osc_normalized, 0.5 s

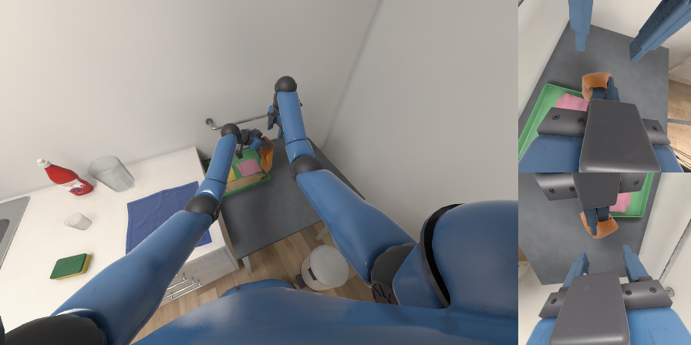R 732 -201 1106, 13 7 -99, 89 43 15, 64. L 715 -160 1054, 28 -73 -62, -94 -35 -1, 6. Base. Head -10 52. Camera 104 -13 1631, 60 -11 -79, -17 -98 0

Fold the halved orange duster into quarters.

[0.115, -0.092, 0.127, 0.173, 0.031, -0.368, -0.36, 0.030, 0.128, 0.146, 0.313, -0.171, -0.261, 0.89, 0.000, 0.000, 0.000, 0.000, 0.000]
